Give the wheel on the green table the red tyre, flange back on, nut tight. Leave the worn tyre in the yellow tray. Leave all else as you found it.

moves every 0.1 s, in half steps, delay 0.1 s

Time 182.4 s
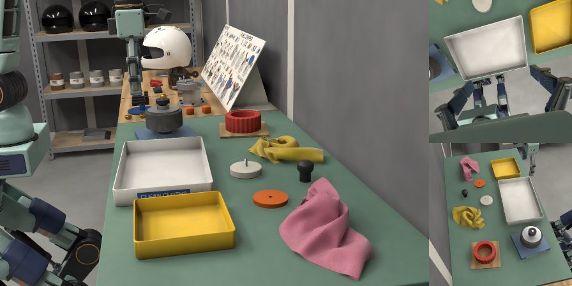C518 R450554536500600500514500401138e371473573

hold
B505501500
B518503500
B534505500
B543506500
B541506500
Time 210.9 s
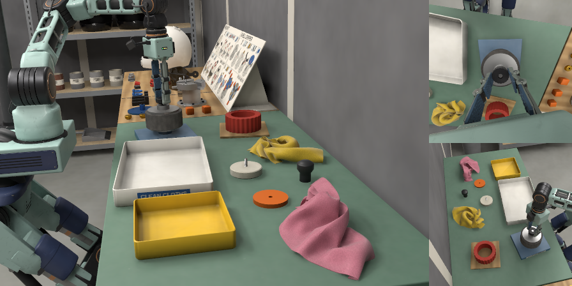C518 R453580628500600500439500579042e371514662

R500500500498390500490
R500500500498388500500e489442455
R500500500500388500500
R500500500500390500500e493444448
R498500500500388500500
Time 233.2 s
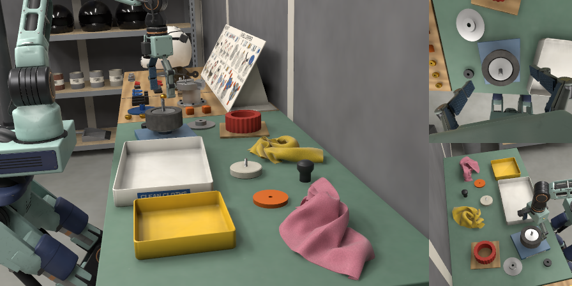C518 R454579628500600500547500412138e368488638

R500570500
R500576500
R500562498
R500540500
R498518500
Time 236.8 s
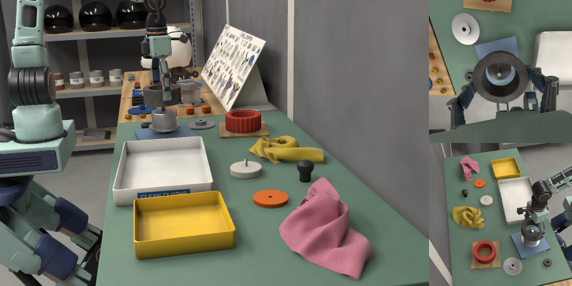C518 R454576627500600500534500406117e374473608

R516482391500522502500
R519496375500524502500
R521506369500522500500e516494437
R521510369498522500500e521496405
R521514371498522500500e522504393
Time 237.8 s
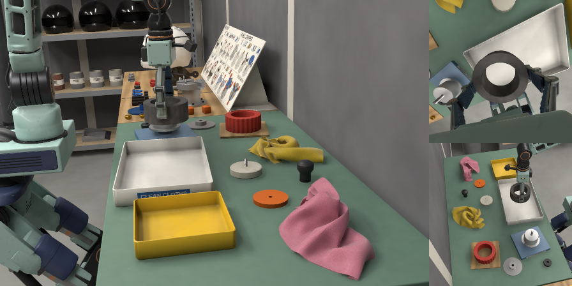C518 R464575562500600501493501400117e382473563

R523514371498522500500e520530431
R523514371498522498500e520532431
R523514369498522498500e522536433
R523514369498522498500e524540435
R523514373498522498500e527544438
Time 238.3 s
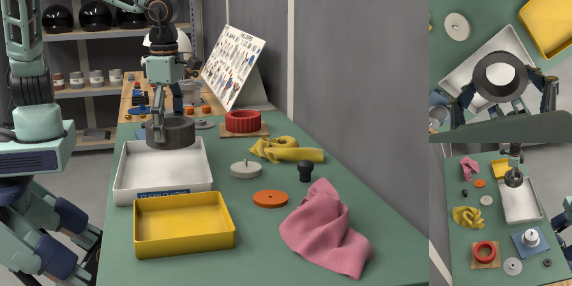C518 R469580526499600501472501404117e388482543

R523514371498522498500e531550440
R525514368498522498500e533556442
R524512366498522498500e539562444
R523512376498520498500e539562452
R522510387496518498500e542564458
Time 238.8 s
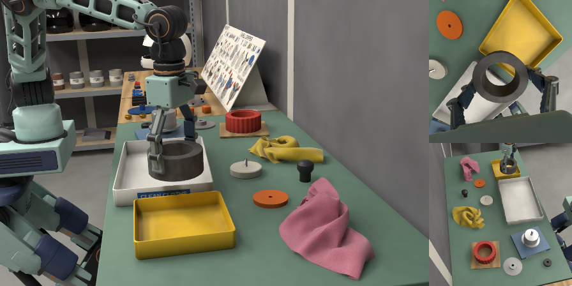C518 R475585491500600501453501412117e397497525

R517508413496514498500
R513502441498510498500
R508498471
R506496492498502500500
R502496500
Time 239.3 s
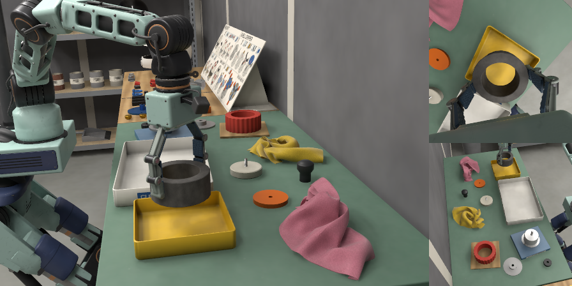C518 R478587470500600501443501418117e405511518

hold
hold
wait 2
R500494502
hold
hold
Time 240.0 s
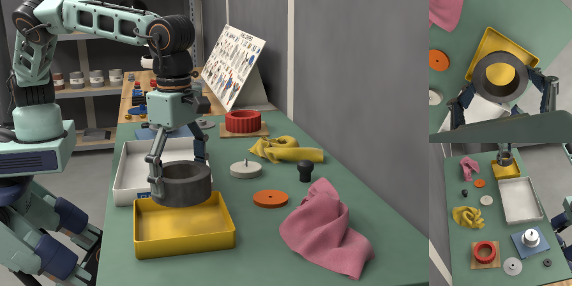C518 R479587470500600500442500418117e406511518

hold
R498518502
R496538506
R496560506
R496568504
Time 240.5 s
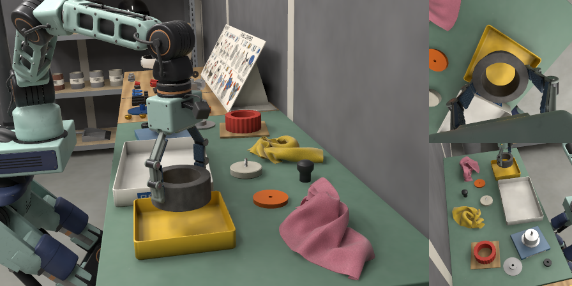C518 R478591470500600500442500418117e405511518

R496566502
R498554500
R500534500
R500522502e497512490
R500508500e496508492
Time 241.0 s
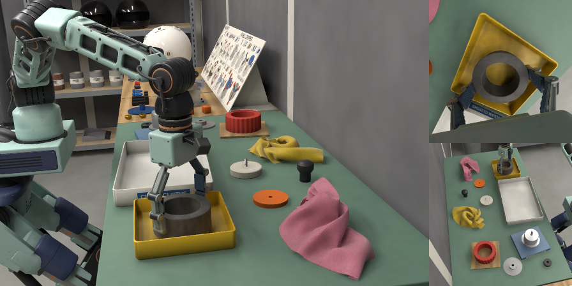C518 R478607471500600500442500418117e406515515

Re500502498
hold
hold
R500498500500500500500
hold
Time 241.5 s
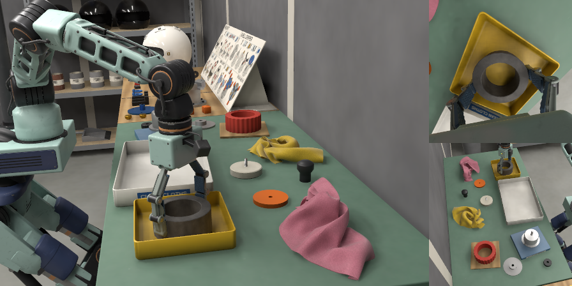C518 R478608471500600500442500418117e405515514

hold
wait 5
R500498500500500500514
R500500500
hold
hold
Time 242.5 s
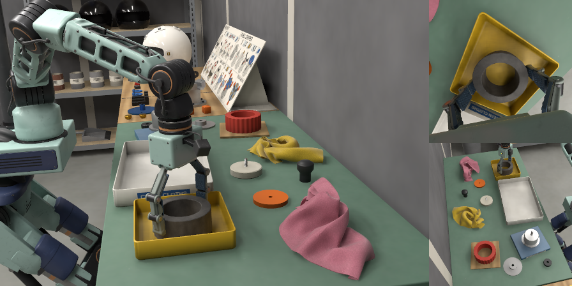C518 R478607471500600500442500418129e405515514

hold
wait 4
R498502500
hold
R500500498
hold
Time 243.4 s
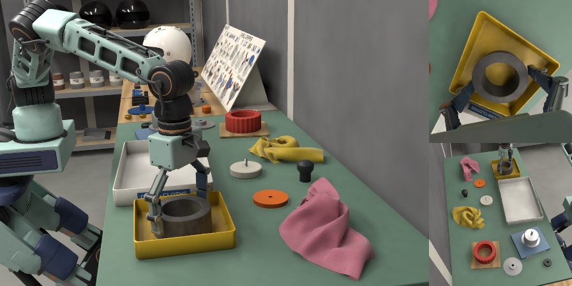C518 R478608471500600500442500418131e405515514

R500500500500500500507
R500488502500498500500
R500470500500494500500
R500442504500490500500
R503418514500486500500
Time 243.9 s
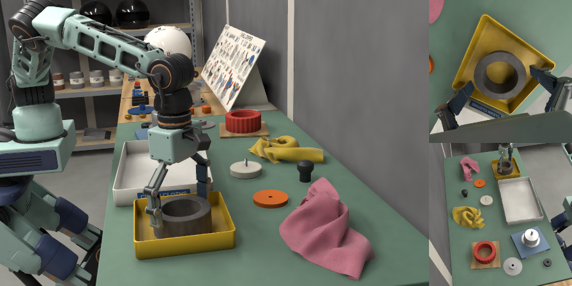C518 R478603471500600500445500417138e405514515

R510422541500482500500
R518448577500480502500
R524480607500480502500e496460532
R529494625500482500500e498462534
R527502631500482500500e504464538
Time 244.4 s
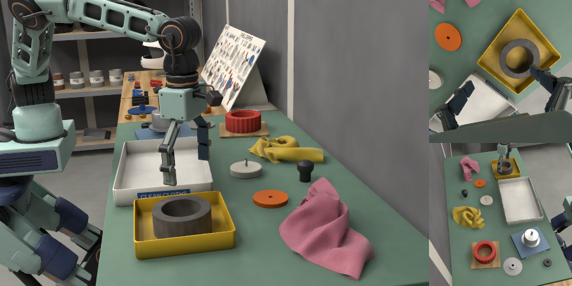C518 R482589490500600500460500408138e403503523

R530502633502480500500e510470537
R529502631502480500500e516478535
R529504629502482500500e520482535
R529504631502480500500e526486535
R530502633502480500500e530490536
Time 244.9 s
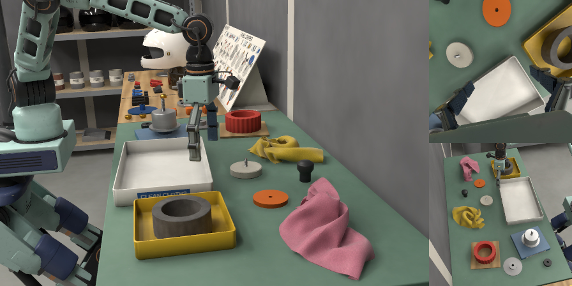C518 R490590525500600499477499403138e406495533

R529502631502480500500e534496536
R529502629502480500500e538500536
R529504629502482500500e542504536
R529504631500482500500e546508537
R529504631500480500500
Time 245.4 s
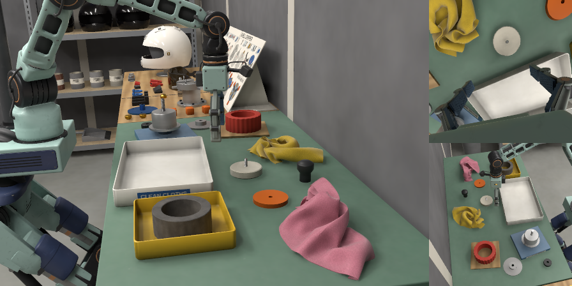C518 R498591561500600500495500400138e415494543

R529502631502480500500
R531504630502480500500
R531504628500480500500e553526551
R529504631500480498500e553530555
R529502631502480498500
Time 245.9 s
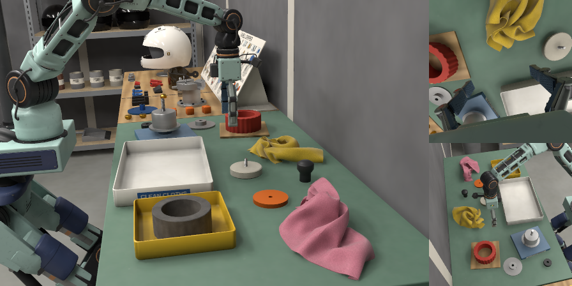C518 R507592596499600499514499401138e430499557

R529502631502482500500
R531504630502482500500
R529504625500480498500
R526502613500482498500e536546578
R521502591502486498500e528542565
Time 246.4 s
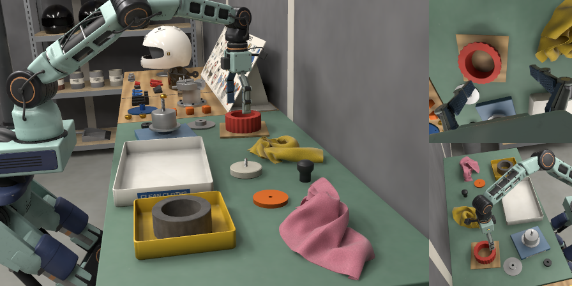C518 R514592631499600499531500405138e443509578

R515504561502492498500e517528545
R508500532500496498500
R503500512
R500500502
hold
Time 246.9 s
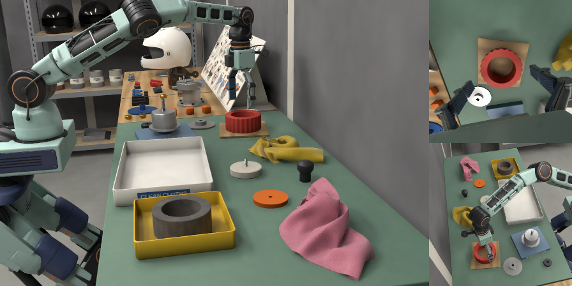C518 R517593643500600499537500407138e448517590

hold
R502502500
R504516498
R508534496
R506548496
R502552498
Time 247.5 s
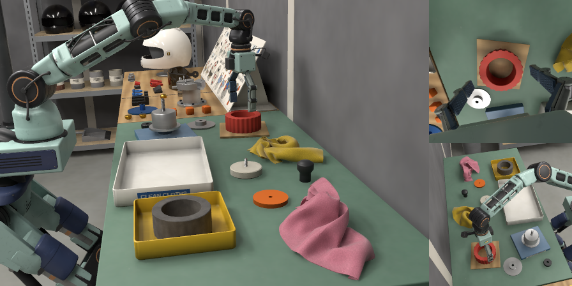C518 R518596642500600500536500407138e449518590

R500542500
R500530500
R498514500
R500504500
hold
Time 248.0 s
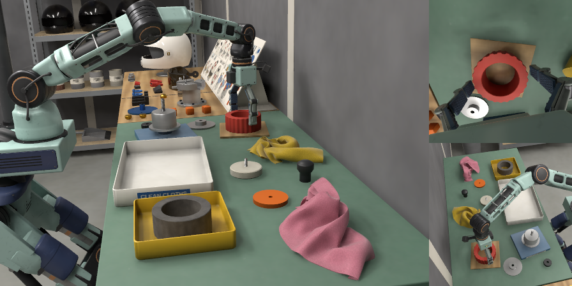C518 R518606642500600500537500407138e450521589

hold
R500500500500500500460
R500500500500500500460
R500500500500500500460
R500500500500500500460
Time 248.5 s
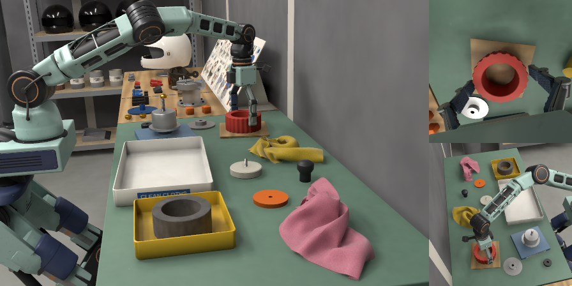C518 R518606642500600500537500407129e450521589

R500500500500500500460
R500500500500500500490
R500500500500500500490
R500500500500500500490
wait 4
R500476500500498500500
R500448500
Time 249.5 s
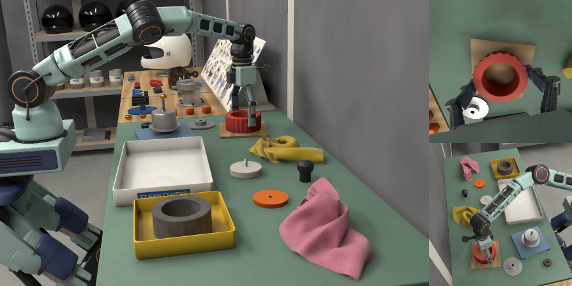C518 R518606642500600500537500407119e450521589

R492410498502496500500e484468495
R476388495e473452487
R441394485500496500500e456428464
R403416479500494500500
R380438473
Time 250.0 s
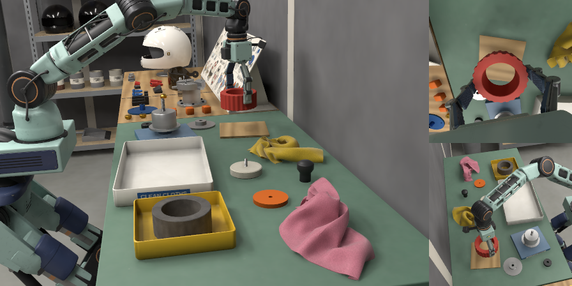C518 R512584641500600500539500408119e444510585

R370446471500496502500
R366454472e401418454
R366464470498496504500e396428462
R374478471498496504500e394438476
R386490476500496504500
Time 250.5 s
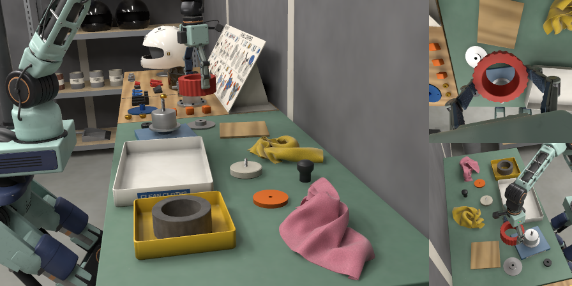C518 R478571633502600500543500410119e417485571

R413502481
R435508486500498502500
R451510491500498502500
R463510492500498502500
R480506495e488496499
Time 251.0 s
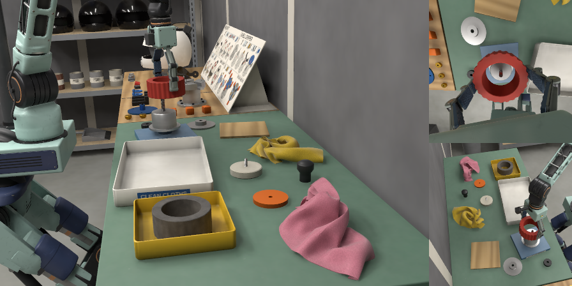C518 R456572629501600500546500411119e394474572

hold
hold
R500498500
hold
hold
